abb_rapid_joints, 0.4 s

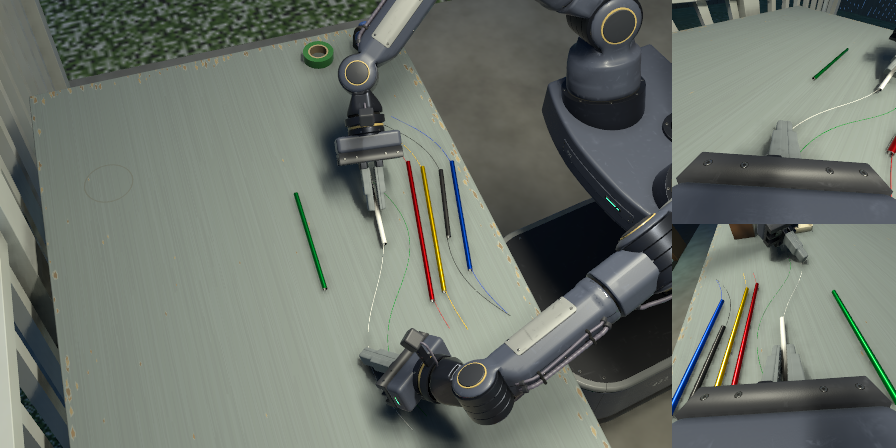R joints 12 48 13 81 30 44 80, 605 -81 28, 23 75 -63, 96 -29 0, 8. L joints 13 71 1 33 41 66 85, 750 173 15, 36 -77 -53, -90 -43 0, 0. Torso joints 394. Camera 1057 714 1196, -25 -54 -80, -90 44 -2
T_ROB_R: MoveAbsJ [12.4,47.8,13.5,81.0,29.9,43.8,79.8], vmax, fine, tool0;
T_ROB_R: g_MoveTo 7.9;
T_ROB_L: MoveAbsJ [12.9,70.7,0.7,32.7,40.6,65.9,84.6], vmax, fine, tool0;
T_ROB_L: g_MoveTo 0.0;
Set_torso [394.4];

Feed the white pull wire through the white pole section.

T_ROB_R: MoveAbsJ [9.9,46.2,19.0,93.5,41.4,16.3,82.2], vmax, fine, tool0;
T_ROB_R: g_MoveTo 6.3;
T_ROB_L: MoveAbsJ [12.7,71.0,0.7,32.7,40.5,65.6,84.6], vmax, fine, tool0;
T_ROB_L: g_MoveTo 3.8;
